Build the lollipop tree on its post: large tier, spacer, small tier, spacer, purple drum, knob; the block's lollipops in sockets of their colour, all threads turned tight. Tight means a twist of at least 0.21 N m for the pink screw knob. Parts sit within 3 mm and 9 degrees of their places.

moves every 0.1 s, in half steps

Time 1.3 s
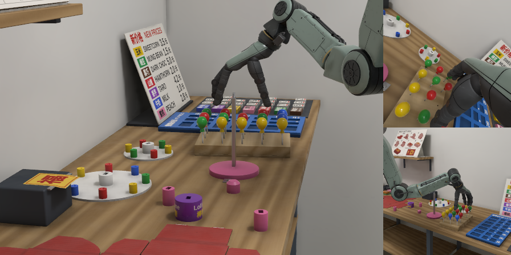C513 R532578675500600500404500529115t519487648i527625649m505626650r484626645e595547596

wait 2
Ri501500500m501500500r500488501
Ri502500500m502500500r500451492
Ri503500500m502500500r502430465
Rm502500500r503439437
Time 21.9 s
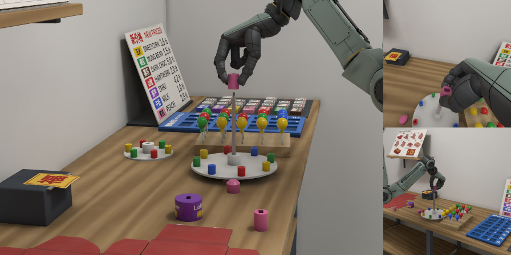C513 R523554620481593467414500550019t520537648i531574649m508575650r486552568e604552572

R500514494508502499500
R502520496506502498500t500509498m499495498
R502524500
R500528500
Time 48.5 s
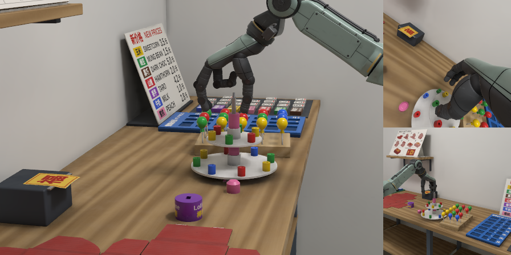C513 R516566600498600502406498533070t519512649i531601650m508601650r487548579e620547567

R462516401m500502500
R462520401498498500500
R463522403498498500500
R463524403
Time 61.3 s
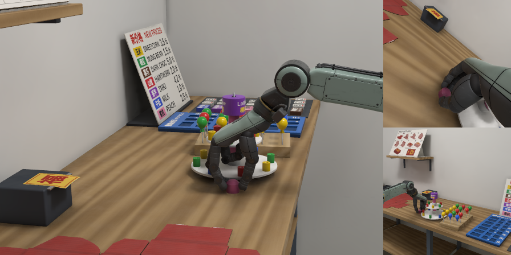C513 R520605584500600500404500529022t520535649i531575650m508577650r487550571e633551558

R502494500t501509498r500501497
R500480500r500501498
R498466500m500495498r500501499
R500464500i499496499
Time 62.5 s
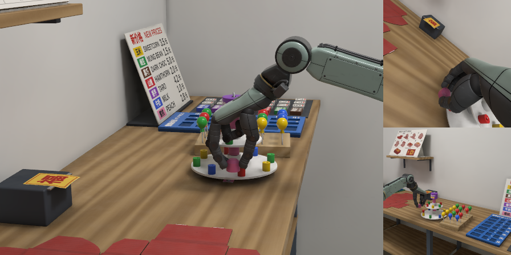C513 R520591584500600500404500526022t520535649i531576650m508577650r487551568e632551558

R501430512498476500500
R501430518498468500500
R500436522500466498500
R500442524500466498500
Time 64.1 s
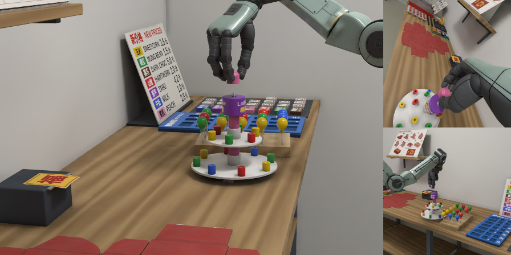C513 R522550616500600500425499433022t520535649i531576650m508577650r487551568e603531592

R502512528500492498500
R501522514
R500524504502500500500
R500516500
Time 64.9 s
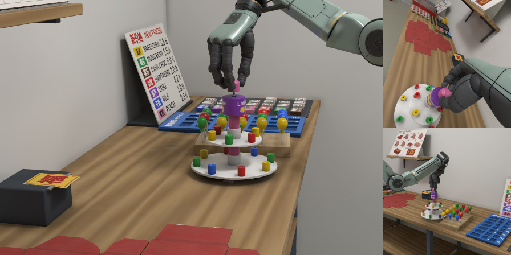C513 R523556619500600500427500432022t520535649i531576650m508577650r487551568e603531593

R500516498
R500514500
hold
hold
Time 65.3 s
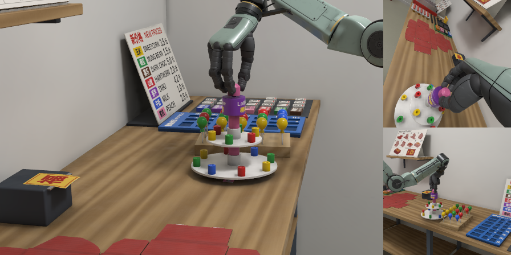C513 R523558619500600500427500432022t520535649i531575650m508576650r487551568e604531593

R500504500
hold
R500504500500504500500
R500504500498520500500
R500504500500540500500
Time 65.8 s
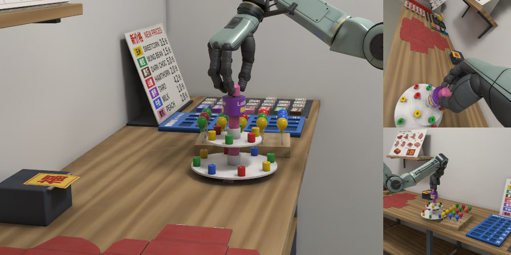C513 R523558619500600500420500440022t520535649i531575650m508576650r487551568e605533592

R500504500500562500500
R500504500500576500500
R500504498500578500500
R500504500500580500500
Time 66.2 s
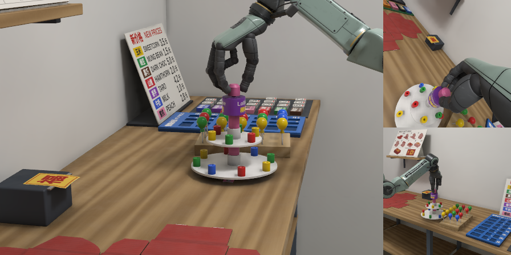C513 R523558618500600499400500492022t520535649i531575650m508577650r487551568e613540583

R500504500500580500500
R500504498502578500500
R500504498502576500500
R502504500500576500500
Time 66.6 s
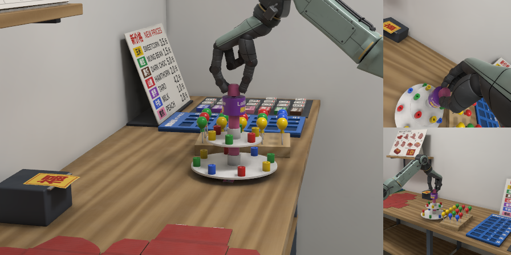C513 R523558618499600499413500549022t519535649i531575650m508577650r487551568e617544573

R500504500500578500500
R500504498502578498500
R500504498502578498500
R500504498500578498500
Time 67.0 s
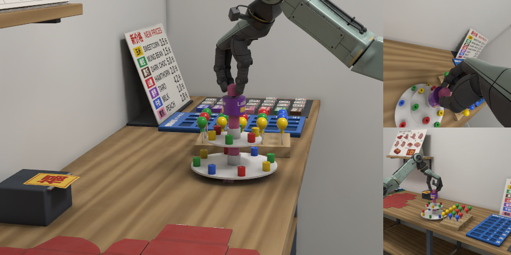C513 R523558618499600500456500590022t520535649i531576650m508577650r487551568e612543568

R500502498500580498500
R500504500500580498500
R500502498500570500500
R500502498500558498500
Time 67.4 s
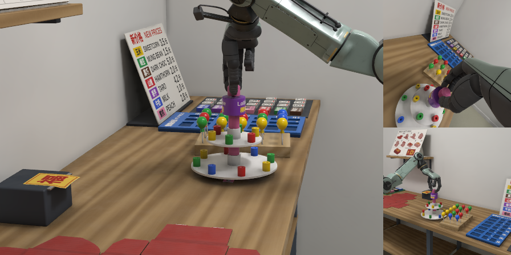C513 R522558618499600500510500599022t520535649i531576650m508577650r487551568e601538567

R500502498500536498500
hold
R502502498500502500500
Rt502509498i499494499
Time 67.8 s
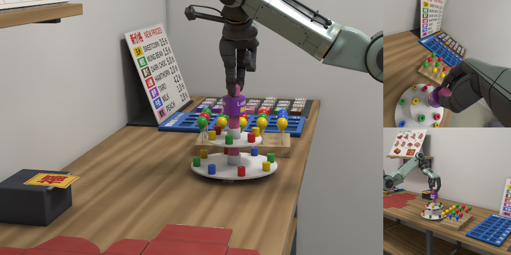C513 R522558618499600501521500598022t520535649i531576650m508577650r487551568e597535567

Rt501508498i499495499
Rt500504499i499498499m500498499
R500504500t499500500i500500499m500501500
R500504500498498498500t500499500i500501500
Rt500499500i500501500m500501500
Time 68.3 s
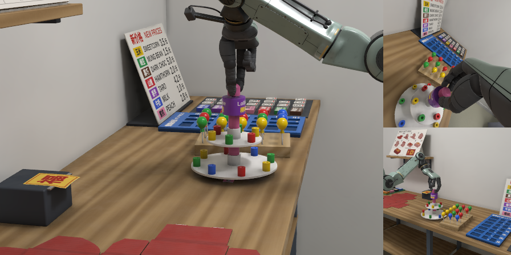C513 R522558618500600500520500598025t520534649i531577650m508578650r487551568e597535568

R502504500500498500500t500499500i500501500m500501500
R500502500500496500500t500498500i500502500m500502500
R500500500500480500500t500495500i500506500m500505500r500499502
R500498500500456500500i499506500m500504500r500498506
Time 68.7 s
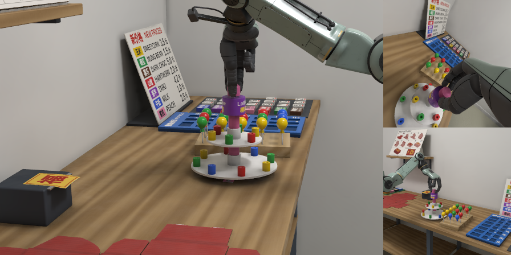C513 R522559618501600500508500600032t520531649i531581650m508582650r487551569e598536567

R502500500500436500500t500498500i499503500r500497508
R502498500500424502500r500498508
R502500500500418502500r500499506
R500500500500418502500
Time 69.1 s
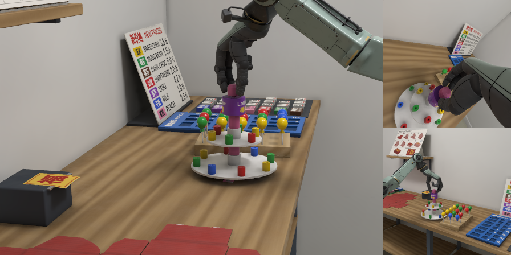C513 R523558618501600500451500587035t520530649i530583650m508583650r487548578e610543568

R500500500500420502500
R500500500500422502500r500500501
R500500500498424500500
R500500502498424500500
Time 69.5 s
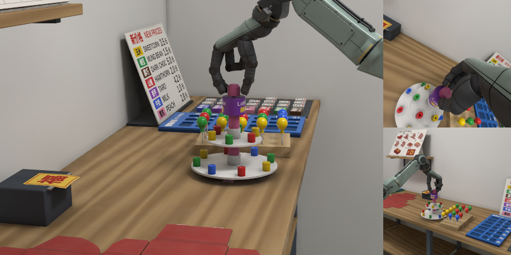C513 R523558618501600500411501545034t520530649i530583650m508583650r487548579e616544572

R500498502498424502500
R500500502498426502500
R500500502498422500500
R500500500498420500500
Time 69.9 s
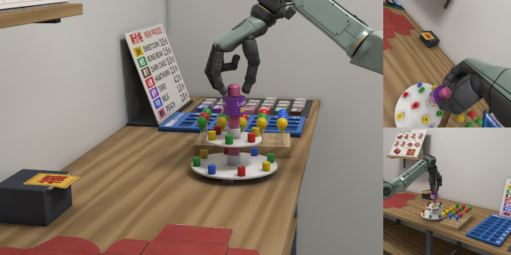C513 R523559618500600501400500494034t520530649i530583650m508583650r487548579e614541580

R500498500498418500500
R500498502498414500500
R500498502498414500500
R500498500498424500500
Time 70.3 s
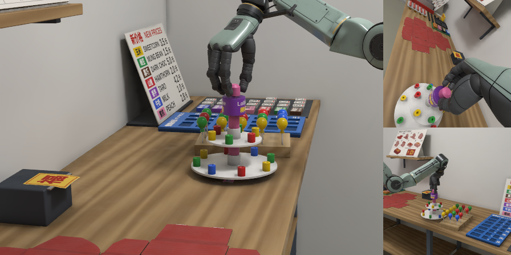C513 R523558618500600500429500430034t520530649i530583650m508583650r487548579e605533592

R500498500498442500500
R500498500500470500500
hold
R500500498
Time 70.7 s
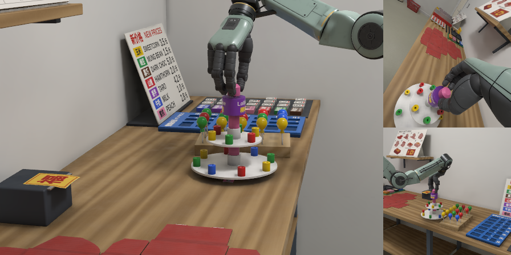C513 R523558619499600500444500417034t520530649i530583650m508583650r487548579e599527596

hold
hold
Ri500499500
Rt500504500i500495500m500496500
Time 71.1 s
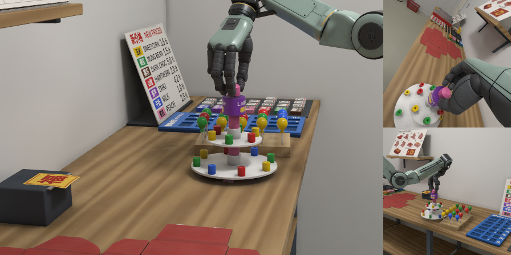C513 R523558618500600500444500417034t520530649i530582650m508583650r487548579e599527595

R500500500t500505500i500494500m500495500
Rt499505500i500494500m500495500
R500500500498502498500t499500500i500499500m500498500
Rt500506498i500497499m500498499r500501499
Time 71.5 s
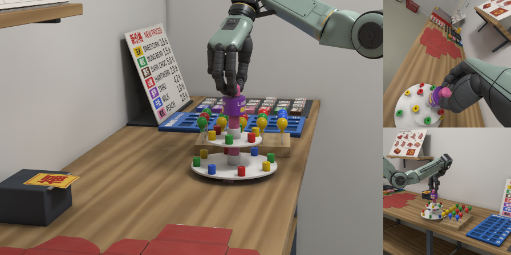C513 R523558618500600499443500418026t519533649i531577650m508578650r487548579e599527596

R500500500500506500500t501513496i499495498m500496498r500500497
R500500500502526500500t501511497r500500496
R500500500500550500500t501512497i499495498m499496498
R500498498500570502500t501515496i499493498m499494498r500500497
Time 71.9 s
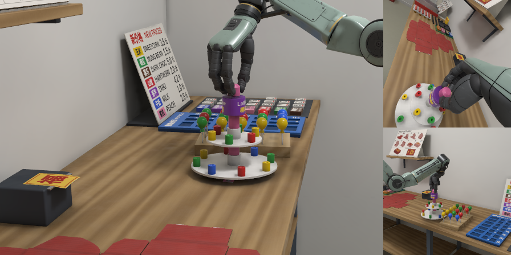C513 R523559619501600499423500436023t519535648i530576649m508577649r487548575e603531593

R500498498502582500500t502519494i499491497m499493497r500500497
R498500500500584500500t503521494i499490497m500491497r500500497
R498500500500582502500t503522493r500501497
R500498498502582500500i498489497m500490497r500501497
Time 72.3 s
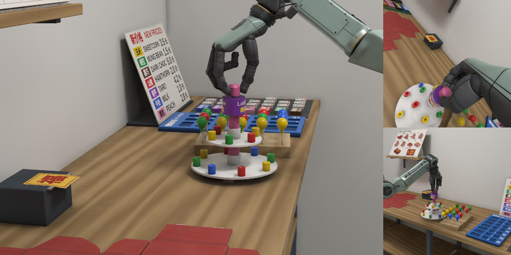C513 R523559618500600499400500495021t519536648i531576649m508577649r487549572e613541582

R498500498502578500500r500501497
R498500500502576500500t503520494i498490497m499491496r500501497
R500500500500576500500t503519495m499492497
R500500500500576500500t502518495i499491498m500493497r500501498
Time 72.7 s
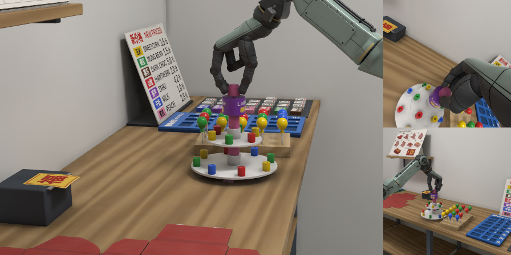C513 R523559618499600499415500552021t519536648i530575649m508576649r487550568e617544573

R500500500500576498500t502517495r500502499
R500500500502576498500i499492497
R500500500502578498500t502516496
R500500500500580498500t502515496i499493498m499494498
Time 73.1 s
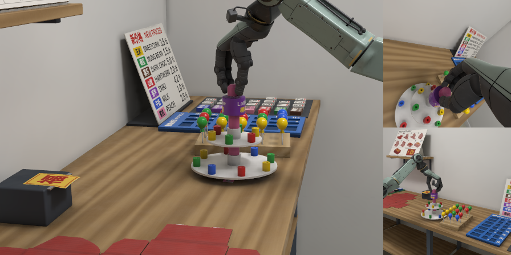C513 R523559618500600500459500591022t519536648i531576649m508577649r487552568e612543568

R500500500500582500500
R500500500500580500500m499493498
R500500500500570498500i498492498
R500500500500554498500
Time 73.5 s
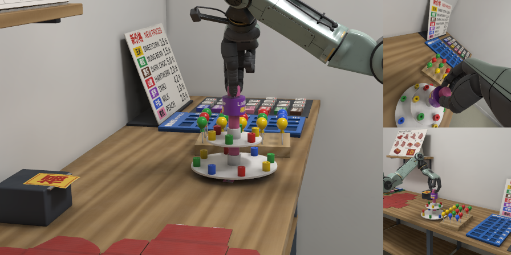C513 R522559618499600500515500599022t519536648i531576650m508577649r487552568e600537567

R500498500500528498500
R502498500500508500500t502513497m500494498
R502500500
Ri499493498
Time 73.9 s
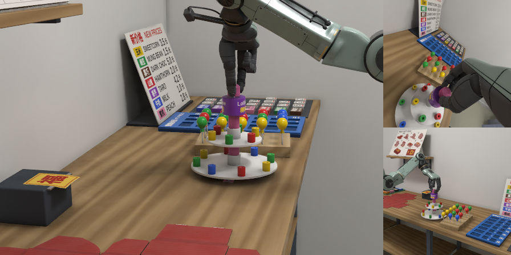C513 R522559618499600500523500597022t520536648i530576650m508577649r487552568e597535567

Rt501509498i499495499m500496499
Rt500502500i500499500m500499500
R500500500500498500500t500499500i500501500m500501500
hold
R500500500500490500500t500499500i500501500m500501500
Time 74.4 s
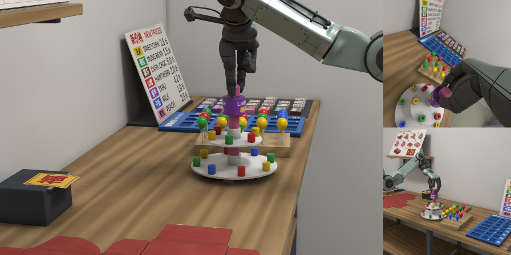C513 R522558618499600500521500598025t520534649i531578650m508578650r487552568e597535567

R500500500500468500500i500501500m500501500
R502500500500446500500t500496500i500504500m500504500
R502500500500430500500m500504500
R502500500500422500500
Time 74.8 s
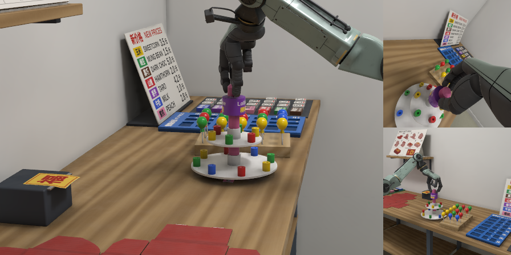C513 R523559618500600500477500597032t519530649i531581650m508582650r487552568e605540567

R502500500500420500500i500502500r500498505
R500500500500420502500r500499506
R498498500498420502500r500499506
R500498500498422502500r500499506
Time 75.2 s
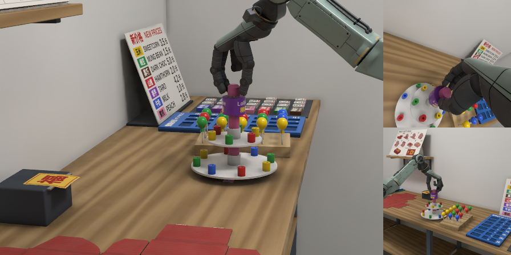C513 R523558618501600500424500566034t519530649i531582650m508582650r487550574e615544570

R500500502500424502500r500499505
R500502502500424502500r500498505
R500500500498424500500r500499503
R500500500498424500500m501500500
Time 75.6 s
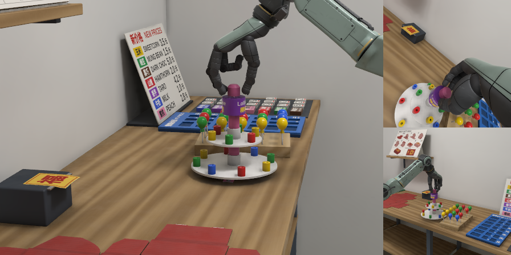C513 R523559618500600501401500513034t519530649i531583650m508582650r487548579e616543576

R500498502498422500500
R500500502498418500500
R500500502498416500500
R500500500498416500500
